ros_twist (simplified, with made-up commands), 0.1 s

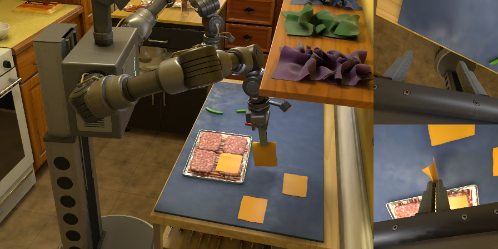R 600 -174 119, 20 -3 -98, -15 -99 0, 4. L 400 399 114, 0 0 -100, 8 -100 0, 80. Base. Camera 461 -1434 916, -8 86 -51, 100 10 1

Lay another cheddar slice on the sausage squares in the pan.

right_twist: {linear: {x: 0.000, y: 0.000, z: 0.000}, angular: {x: 0.00, y: 0.00, z: 0.00}}
right_gripper: {position: 0.006}
left_twist: {linear: {x: 0.000, y: 0.000, z: 0.000}, angular: {x: 0.00, y: 0.00, z: 0.00}}
left_gripper: {position: 0.080}
cmd_vel: {linear: {x: 0.000, y: 0.000}, angular: {z: 0.00}}
